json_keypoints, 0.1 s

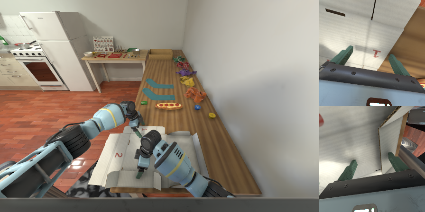R 327 103 26, -18 33 -93, -98 -1 19, 91. L 566 122 24, -8 -31 -95, 100 -4 -7, 105. Base. Head 0 41. Camera 112 -1 638, 75 0 -66, 0 -100 0
{"right": {"points": [349.0, 63.1, 137.6, 381.9, 103.2, 16.0, 272.7, 101.9, 36.8]}, "left": {"points": [574.9, 159.2, 137.7, 628.2, 119.5, 19.9, 503.5, 124.6, 28.1]}, "base": [0.0, 0.0, 0.000], "head": [-0.001, 0.720]}

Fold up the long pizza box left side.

{"right": {"points": [344.3, 61.9, 118.4, 382.4, 99.1, -2.2, 274.0, 99.4, 13.3]}, "left": {"points": [578.8, 160.0, 127.3, 632.8, 120.9, 9.6, 508.1, 125.6, 17.2]}, "base": [0.1, 0.1, 0.000], "head": [-0.002, 0.722]}
